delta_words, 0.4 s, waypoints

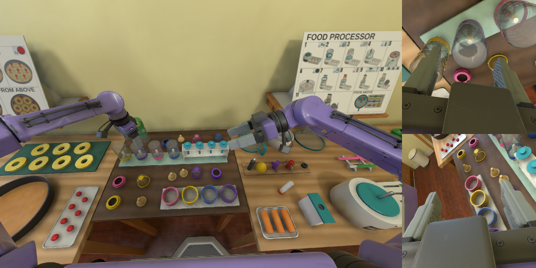R 101 329 285, -88 46 -5, 17 41 90, 85. L -313 479 397, 0 100 0, 82 0 -57, 76. Base. Camera 641, 0 74 68, 100 0 0

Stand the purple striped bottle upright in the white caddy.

R left 34 down 15 away 16 tipaway 23 ccw 7 tipleft 25 L near 1 tipaway 0 B500500500
